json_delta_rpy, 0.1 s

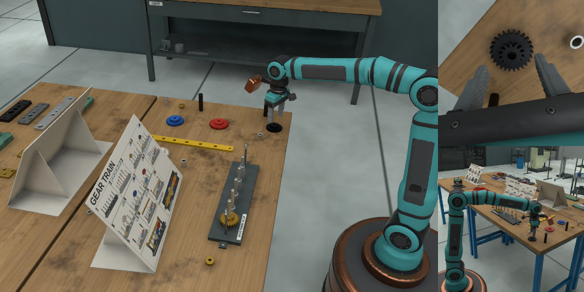R 665 -155 913, 0 1 -100, 33 94 1, 60. Base. Camera 313 1238 1818, 32 -73 -60, -92 -40 0

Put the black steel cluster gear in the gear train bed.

{"arm": {"position": {"x": 0.3, "y": 0.8, "z": -8.3}, "rotation": {"roll": 0.0, "pitch": 0.0, "yaw": -4.0}}}
